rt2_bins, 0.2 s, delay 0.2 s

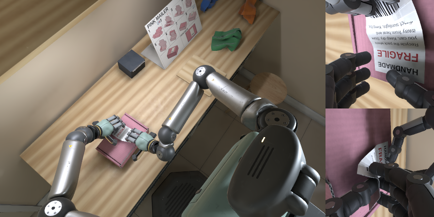R 501 10 935, 82 11 -57, 57 7 82, 0, tips 0 -10 144, 23 -3 144, 0 3 147, -23 -1 144. L 590 14 919, -5 -64 -76, 7 76 -64, 20, tips 0 18 143, 23 -20 146, 0 -20 146, -23 -20 146. Base. Camera 214 185 1999, 23 -33 -91, -75 -66 5

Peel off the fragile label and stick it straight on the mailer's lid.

0 128 128 128 128 128 128 255 128 128 128 128 128 128 128 128 128 128 128 128 116 116 128 128 128 128 204 128 127 128 128 128 128 128 128 128 128 128 128 128 128 128
